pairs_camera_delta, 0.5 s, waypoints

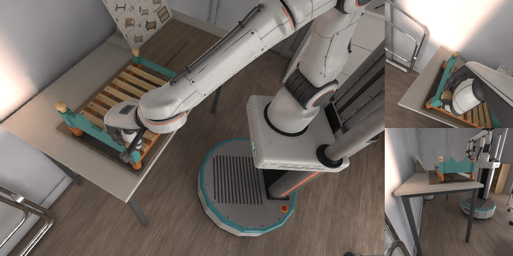R -199 46 702, -7 53 84, -83 -50 25, 29, tips 21 41 177, 34 91 178, 9 92 179, -14 57 92, -30 55 83. Base. Camera 1617, 8 -53 -84

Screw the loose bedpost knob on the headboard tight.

position x=+1 y=-1 z=-1 rotation rx=+0.8 ry=-8.5 rz=-12.0 grip=-19 thumb thumb_x=+0 thumb_y=+11 thumb_z=-2 index index_x=-1 index_y=-7 index_z=-1 middle middle_x=+0 middle_y=-7 middle_z=-2 ring ring_x=+0 ring_y=+0 ring_z=+0 little little_x=+1 little_y=+0 little_z=-1 | base forward=+0 left=+0 turn_left=+0.0
